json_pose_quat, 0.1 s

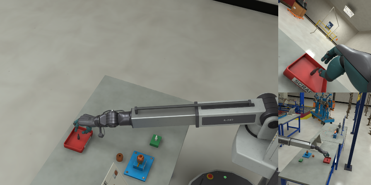R 903 397 905, 37 7 -93, 90 24 38, 25, tips 15 27 122, 24 67 123, 6 67 123, -8 31 76, -18 32 68. Camera 158 1344 2378, 29 -66 -70, -88 -47 8
{"arm": {"position": [0.903, 0.397, 0.905], "rotation": [0.128, 0.600, 0.777, 0.143], "gripper": 0.025, "thumb": [0.015, 0.027, 0.122], "index": [0.024, 0.067, 0.123], "middle": [0.006, 0.067, 0.123], "ring": [-0.008, 0.031, 0.076], "little": [-0.018, 0.032, 0.068]}}

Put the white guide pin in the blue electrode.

{"arm": {"position": [0.888, 0.388, 0.930], "rotation": [0.129, 0.556, 0.809, 0.139], "thumb": [0.015, 0.028, 0.122], "ring": [-0.009, 0.031, 0.077], "little": [-0.018, 0.033, 0.069]}}
